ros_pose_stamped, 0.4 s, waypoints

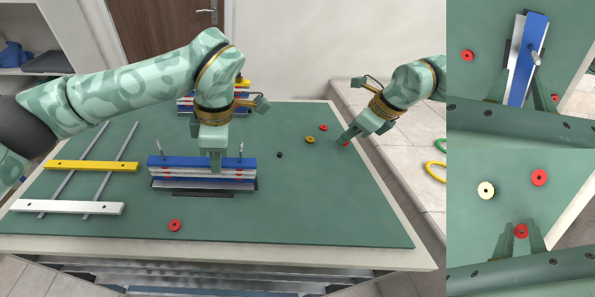R 549 -377 49, 23 17 -96, 63 -78 1, 23. L 450 -10 102, 1 0 -100, -99 11 -1, 38. Base. Head -4 46. Camera 175 -6 426, 69 -5 -73, -7 -100 0
right_pose: {position: {x: 0.5491, y: -0.3775, z: 0.0488}, orientation: {x: -0.932, y: -0.333, z: -0.138, w: 0.042}}
right_gripper: {position: 0.0226}
left_pose: {position: {x: 0.4497, y: -0.0101, z: 0.1017}, orientation: {x: -0.669, y: 0.743, z: -0.004, w: 0.004}}
left_gripper: {position: 0.0381}
base: {forward: 0.0000, left: 0.0000, turn_left: 0.000}
head: {pan: -0.067, tilt: 0.811}

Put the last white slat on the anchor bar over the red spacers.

right_pose: {position: {x: 0.5014, y: -0.2581, z: 0.1078}, orientation: {x: -0.935, y: -0.333, z: -0.120, w: 0.035}}
right_gripper: {position: 0.0176}
left_pose: {position: {x: 0.4321, y: 0.0726, z: 0.1795}, orientation: {x: -0.669, y: 0.743, z: -0.005, w: 0.004}}
left_gripper: {position: 0.0411}
base: {forward: 0.0001, left: -0.0002, turn_left: 0.000}
